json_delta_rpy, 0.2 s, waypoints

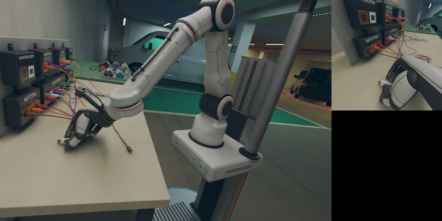R 640 -76 851, 54 -2 -84, -3 -100 0, 11, tips 25 44 155, 25 90 157, 9 62 105, -14 57 94, -30 56 85. Base. Camera 647 534 1210, -50 -80 -31, -86 47 18

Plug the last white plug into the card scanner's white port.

{"arm": {"position": {"x": -2.0, "y": 0.0, "z": -0.1}, "rotation": {"roll": 0.0, "pitch": 0.1, "yaw": -0.1}, "thumb": {"thumb_x": -0.1, "thumb_y": 0.2, "thumb_z": 0.0}, "index": {"index_x": -0.5, "index_y": -0.2, "index_z": -0.4}, "middle": {"middle_x": -0.3, "middle_y": 0.8, "middle_z": -0.1}, "ring": {"ring_x": -0.2, "ring_y": 0.4, "ring_z": -0.3}, "little": {"little_x": 0.4, "little_y": 0.1, "little_z": 0.1}}}
